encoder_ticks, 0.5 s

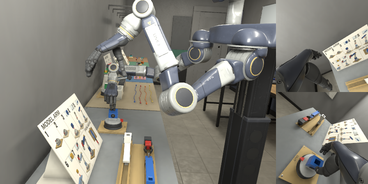R joints 49 61 -62 48 87 -91 -93, 536 -338 943, 0 -1 -100, 11 99 -1, 50, tips 15 14 125, 24 79 125, 7 79 126, -10 40 65, -22 39 58. L joints 21 73 -28 90 32 -116 23, 560 194 1244, 0 0 -100, -100 0 0, 96, tips 15 12 123, 21 -106 124, 4 -106 125, -13 -107 122, -28 -104 102. Torso joints 677. Base. Camera 537 948 1378, -11 -96 -25, -99 10 5
2610,2746,1348,2591,3034,1016,991,50,15,14,125,24,79,125,7,79,126,-10,40,65,-22,39,58,2290,2880,1728,3077,2410,732,2307,96,15,12,123,21,-106,124,4,-106,125,-13,-107,122,-28,-104,102,677,0,0,2048

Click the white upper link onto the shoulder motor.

2687,2650,1328,2907,2935,1118,1373,50,15,14,125,24,79,125,7,79,126,-10,40,66,-22,40,58,2290,2879,1728,3077,2409,733,2307,96,15,12,123,21,-106,124,4,-106,125,-13,-107,122,-28,-104,102,677,0,0,2048
